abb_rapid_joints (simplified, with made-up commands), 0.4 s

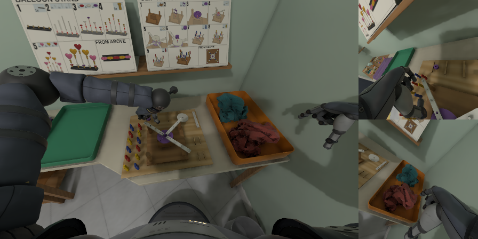R joints 6 55 44 130 70 -114 13, 361 -440 318, 0 0 -100, 100 0 0, 72, tips 15 -12 123, 15 105 124, 6 43 76, -10 41 69, -21 38 65. L joints 100 25 -112 106 67 -97 134, 529 143 175, 0 1 -100, -60 -80 -1, 30, tips 16 -16 107, 16 -78 107, 7 -43 74, -10 -40 66, -21 -39 60. Torso joints 705. Base. Head 0 49. Camera 128 0 634, 66 0 -75, 0 -100 0
T_ROB_R: MoveAbsJ [5.6,54.6,44.3,129.7,70.4,-113.8,13.3], v10, fine, tool0;
T_ROB_R: g_MoveTo 71.6;
T_ROB_R: Set_thumb [15.2,-12.2,123.0];
T_ROB_R: Set_index [15.0,105.3,123.7];
T_ROB_R: Set_middle [6.2,43.5,75.7];
T_ROB_R: Set_ring [-10.5,40.5,68.7];
T_ROB_R: Set_little [-21.3,37.7,65.5];
T_ROB_L: MoveAbsJ [99.7,25.2,-111.8,105.6,66.6,-97.1,134.4], v10, fine, tool0;
T_ROB_L: g_MoveTo 29.9;
T_ROB_L: Set_thumb [15.5,-15.7,107.0];
T_ROB_L: Set_index [16.4,-78.1,107.4];
T_ROB_L: Set_middle [6.6,-43.1,74.1];
T_ROB_L: Set_ring [-9.6,-39.9,65.8];
T_ROB_L: Set_little [-20.9,-38.7,60.0];
Set_torso [705.3];
Set_base [0.0,0.0,0.0];
Set_head [0.0,48.9];

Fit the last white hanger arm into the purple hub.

T_ROB_R: MoveAbsJ [3.1,55.7,42.4,130.7,70.1,-110.0,15.3], v30, fine, tool0;
T_ROB_R: g_MoveTo 56.8;
T_ROB_R: Set_thumb [15.1,-2.3,124.5];
T_ROB_R: Set_index [15.0,89.9,123.7];
T_ROB_R: Set_middle [6.3,43.2,74.9];
T_ROB_R: Set_ring [-9.5,40.6,66.2];
T_ROB_R: Set_little [-21.0,38.7,60.3];
T_ROB_L: MoveAbsJ [100.3,28.6,-113.1,109.3,64.1,-95.0,132.1], v40, fine, tool0;
T_ROB_L: g_MoveTo 30.2;
T_ROB_L: Set_thumb [15.4,-15.7,107.0];
T_ROB_L: Set_index [16.4,-77.6,107.4];
T_ROB_L: Set_middle [6.6,-43.9,73.3];
T_ROB_L: Set_ring [-9.7,-40.0,65.8];
T_ROB_L: Set_little [-20.7,-38.6,60.1];
Set_torso [708.5];
Set_base [-0.1,0.0,0.0];
